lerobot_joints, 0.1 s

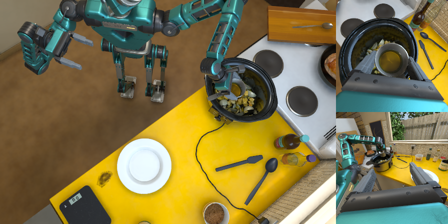R joints 62 31 -5 131 -79 77 8, 319 -70 421, 20 97 -15, 98 -20 5, 94. L joints 17 130 -14 120 -94 88 107, 307 542 263, 5 66 -75, 100 -6 1, 84. Torso joints 196. Camera 691 283 1258, -23 -1 -97, -14 99 2
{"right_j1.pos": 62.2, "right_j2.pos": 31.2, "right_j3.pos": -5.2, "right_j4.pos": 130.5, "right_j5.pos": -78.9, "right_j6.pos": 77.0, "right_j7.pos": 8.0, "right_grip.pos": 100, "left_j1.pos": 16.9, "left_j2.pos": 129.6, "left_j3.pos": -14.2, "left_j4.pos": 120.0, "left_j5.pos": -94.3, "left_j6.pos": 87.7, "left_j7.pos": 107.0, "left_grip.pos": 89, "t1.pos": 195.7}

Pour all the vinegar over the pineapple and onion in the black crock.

{"right_j1.pos": 62.1, "right_j2.pos": 31.2, "right_j3.pos": -5.2, "right_j4.pos": 130.6, "right_j5.pos": -78.9, "right_j6.pos": 77.0, "right_j7.pos": 8.1, "right_grip.pos": 100, "left_j1.pos": 17.2, "left_j2.pos": 129.7, "left_j3.pos": -14.4, "left_j4.pos": 120.2, "left_j5.pos": -94.2, "left_j6.pos": 87.8, "left_j7.pos": 107.0, "left_grip.pos": 79, "t1.pos": 195.7}
